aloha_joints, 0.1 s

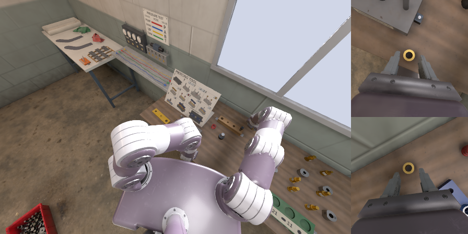R joints 24 87 -8 69 -60 12 -101, 589 -465 53, 32 -34 -88, -72 -69 0, 50. L joints -53 24 82 74 -141 27 -1, 305 -31 52, 43 -11 -89, -26 -97 -1, 50. Torso joints 880. Base. Camera 12 12 893, 53 12 -84, 21 -98 0
[-0.923, 0.411, 1.434, 1.293, -2.466, 0.464, -0.017, 0.53, 0.411, 1.511, -0.145, 1.208, -1.041, 0.215, -1.763, 0.54, 0.880, 0.000, 0.000, 0.000]

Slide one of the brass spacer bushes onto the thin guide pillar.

[-0.928, 0.405, 1.437, 1.298, -2.464, 0.466, -0.014, 0.53, 0.409, 1.509, -0.145, 1.209, -1.042, 0.216, -1.761, 0.53, 0.880, 0.000, 0.000, 0.000]
